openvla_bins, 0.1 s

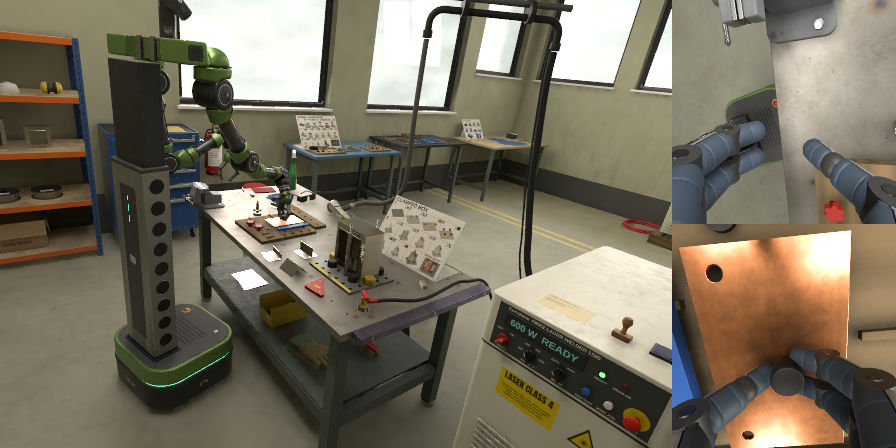R -285 -35 2264, -10 93 36, -61 -34 71, 10, tips 0 -15 144, 12 13 145, -12 12 145. L -606 -256 2271, -35 91 22, 84 20 51, 30, tips 0 24 146, 12 -23 147, -12 -23 147. Base. Camera 1617, 10 -93 -36

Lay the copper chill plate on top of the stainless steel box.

138 122 115 128 128 128 1 128 128 128 128 128 128 128 128 128 128 128 128 128 128 128 61 128 128 128 128 128 128 128 128 128 128 128 128
